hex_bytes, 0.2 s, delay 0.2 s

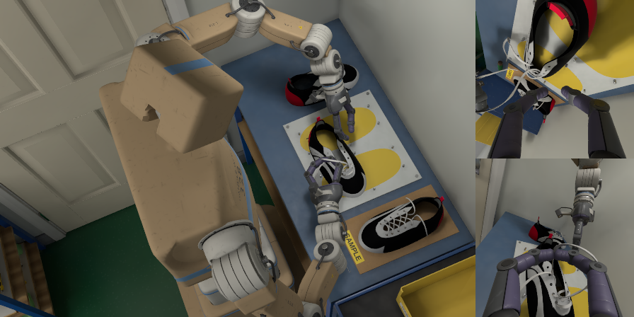R 55 1510 680, -2 8 100, 90 -44 5, 0, tips 0 -8 131, 0 5 131. L 134 1542 771, 26 82 -51, 47 35 81, 20, tips 0 19 146, 0 -18 147. Base. Camera 1660, -11 90 41, 99 12 0

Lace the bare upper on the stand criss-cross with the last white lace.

78887C7F58298D8A46FFF800800800800800800800800800800800800D78800800800800800800800800800
